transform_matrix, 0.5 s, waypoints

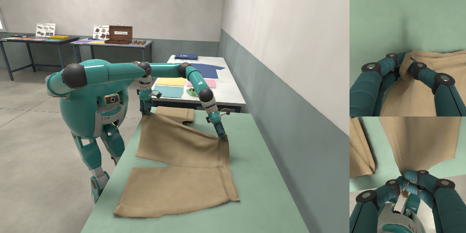R 392 64 992, -7 12 -99, 42 -89 -14, 0, tips 0 -9 144, 12 2 144, -12 3 144. L 736 265 902, 52 5 -85, 54 -79 29, 0, tips 0 5 145, 12 -5 147, -12 -5 147. Base. Camera 1178 -589 1479, -60 66 -45, 73 68 3
right matrix: 0.903 0.424 -0.070 0.392 0.429 -0.895 0.123 0.064 -0.010 -0.141 -0.990 0.992; gripper: 0.000; thumb: 0.000 -0.009 0.144; index: 0.012 0.002 0.144; middle: -0.012 0.003 0.144
left matrix: 0.660 0.539 0.524 0.736 0.609 -0.792 0.048 0.265 0.441 0.287 -0.850 0.902; gripper: 0.000; thumb: 0.000 0.005 0.145; index: 0.012 -0.005 0.147; middle: -0.012 -0.005 0.147
base: 0.000 0.000 0.000

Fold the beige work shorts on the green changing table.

right matrix: 0.910 0.405 -0.091 0.414 0.415 -0.890 0.187 0.037 -0.005 -0.208 -0.978 1.010; thumb: 0.000 0.017 0.128; index: 0.012 -0.014 0.135; middle: -0.012 -0.015 0.134
left matrix: 0.680 0.532 0.504 0.747 0.576 -0.814 0.083 0.252 0.454 0.234 -0.860 0.913; thumb: 0.000 -0.024 0.126; index: 0.012 0.018 0.133; middle: -0.012 0.019 0.133
